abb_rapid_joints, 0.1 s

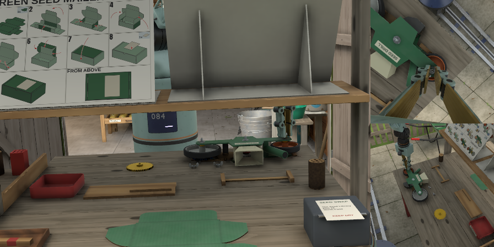R joints -40 44 114 1 22 5, 569 449 940, 0 0 -100, -56 83 1, 15. Torso joints 231. Camera 2398 171 1363, -98 -3 -21, -2 100 -5
MoveAbsJ [-39.7,43.9,113.9,0.8,22.1,5.1], vmax, fine, tool0;
g_MoveTo 14.7;
Set_torso [231.5];

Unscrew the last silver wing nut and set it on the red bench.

MoveAbsJ [-39.7,43.9,113.9,0.5,22.3,-15.1], vmax, fine, tool0;
g_MoveTo 1.0;
